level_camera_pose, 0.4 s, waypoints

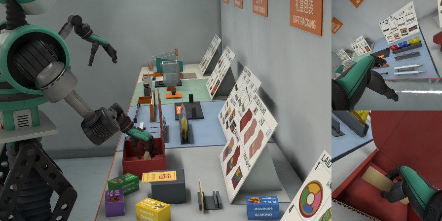R -125 660 1741, 2 100 1, 100 -2 8, 26, tips 15 26 124, 24 67 126, 6 67 126, -10 41 63, -22 40 56. L -308 329 2093, 0 100 -1, -90 -1 -43, 96, tips 15 12 123, 21 -106 124, 4 -106 125, -13 -107 122, -28 -104 102. Base. Camera 697, -2 26 96, 100 6 0
R469665685502600501600498508026t500500500i500500500m500500500r500500500l500500500 L423582773500600499410499457096t500500500i500500500m500500500r500500500l500500500 B500500500

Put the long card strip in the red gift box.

R469664685502600501600498508026t500499500i500501500m500501500r500500502l500499503
